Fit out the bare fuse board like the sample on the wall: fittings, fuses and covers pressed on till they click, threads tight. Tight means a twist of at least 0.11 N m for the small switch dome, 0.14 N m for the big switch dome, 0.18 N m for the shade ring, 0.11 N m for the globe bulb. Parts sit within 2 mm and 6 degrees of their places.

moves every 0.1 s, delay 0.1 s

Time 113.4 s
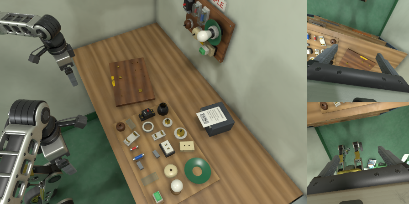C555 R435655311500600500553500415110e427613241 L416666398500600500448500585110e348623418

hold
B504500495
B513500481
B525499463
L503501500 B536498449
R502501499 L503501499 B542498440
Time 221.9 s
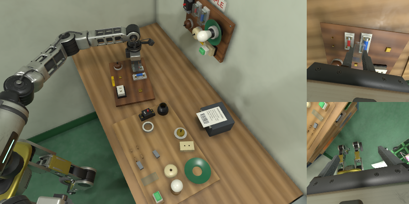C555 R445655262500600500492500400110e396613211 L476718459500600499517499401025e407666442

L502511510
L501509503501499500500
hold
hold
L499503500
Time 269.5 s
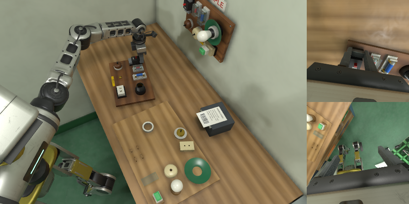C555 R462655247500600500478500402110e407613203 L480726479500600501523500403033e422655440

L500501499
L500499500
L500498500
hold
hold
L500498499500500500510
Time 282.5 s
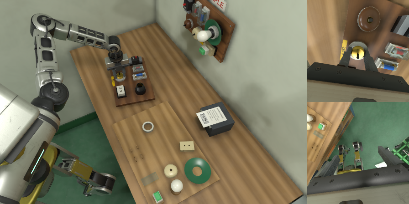C555 R462655247500600500478500402110e407613203 L453728449500600500596500528035e391639435

L500513500
L500514500
L500514500
hold
hold
L500509500e499504501
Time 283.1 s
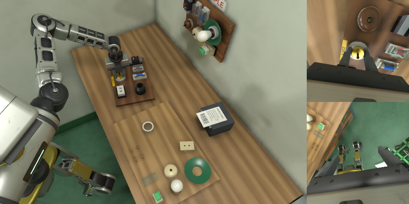C555 R462655247500600500478500402110e407613203 L453728449500600500596500528035e392639435

L500504500e499505501
L500501500
L500499500
L500498500
hold
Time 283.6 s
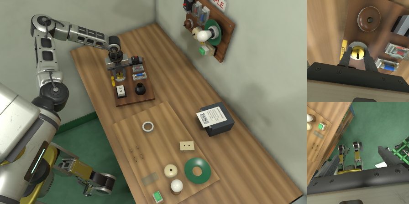C555 R462655248500600500478500402110e407613203 L453728449500600500596500528035e391640435

hold
L500499500500500500510
L500499500500500500507
hold
L500500500
L500499500
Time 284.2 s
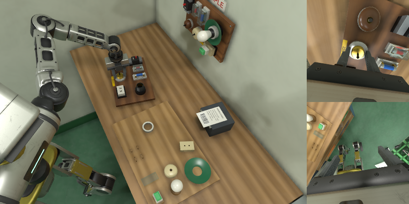C555 R462655248500600500478500402110e407613203 L453728449500600500596500528042e391640435

L500492500
L500483499
L503475494500501500500
L507473486500502500500
L514481472500503500500
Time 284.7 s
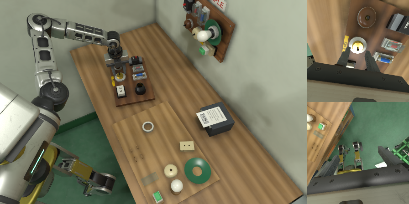C555 R462655247500600500478500402110e407613203 L454718446500600500597500526042e388637433

L520491460500505500500e511502504
L523498454500506500500e518506507
L524501453499505500524e524508509
L524502453499505500500e528512510
L524503452500506500500
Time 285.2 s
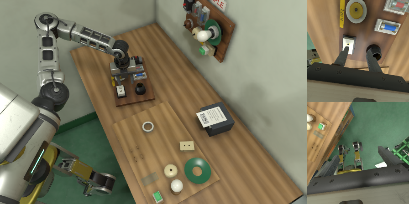C555 R462655248500600500478500402110e407612203 L467715422500600500599500517066e399640437

L524503452500506500500
L524503453499505500500
L523503453499505500500
L523502453500506500500
L524502453500506500500
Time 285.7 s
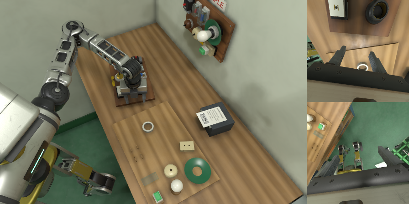C555 R462655248500600500478500402110e407613203 L479717395500600500600500506066e423653439

L524503453500505500500
L524503453500505500500
L524502453500506500500
L523502452499506500500
L523502452499505499500e544521466
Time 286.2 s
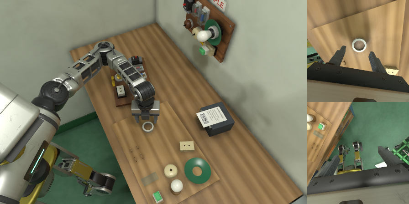C555 R462655248500600500478500402110e407613203 L493718369499600500600501495066e451673427

L524503453500505499500
L524502453500506500500
L523502453500506500500
L523503453500506499500
L523503453500505499500
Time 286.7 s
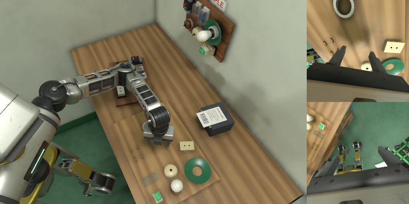C555 R462655248500600500478500402110e407613203 L506719343500600500599501485066e472680404

L523502455500505500500
L520502461499505499500
L515504469499504499500
L510508482
L505511492
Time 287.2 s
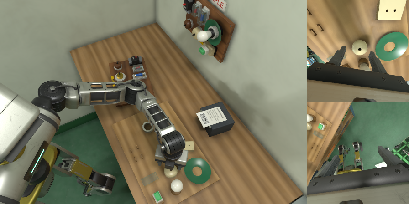C555 R462655247500600500478500402110e407613203 L515722324500600500597500477066e480680385

L501508498
L500503500
hold
L500500500500501500500
hold
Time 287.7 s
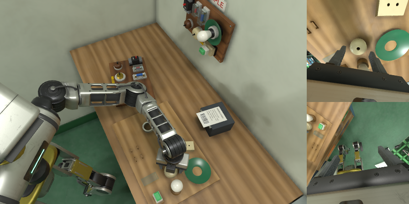C555 R462655248500600500478500402110e407613203 L515724323500600500597500477066e480681385

L500500500
L500501500
L501505501
L501509501
L501513501
L500515500
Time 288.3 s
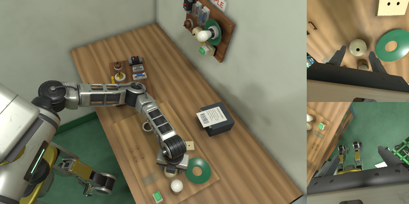C555 R462655248500600500478500402110e407613203 L516727324500600500597500477066e479683385

L500513500
L500510500
L500506500
L500503500
hold
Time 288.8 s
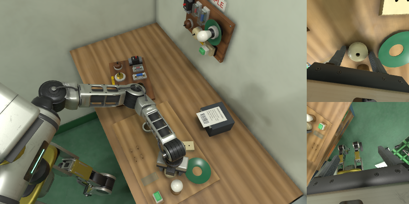C555 R462655248500600500478500402110e407613203 L516732324500600500597500477066e479685385

L500501500
L500500500500500500497
hold
L500500500500500500497
hold
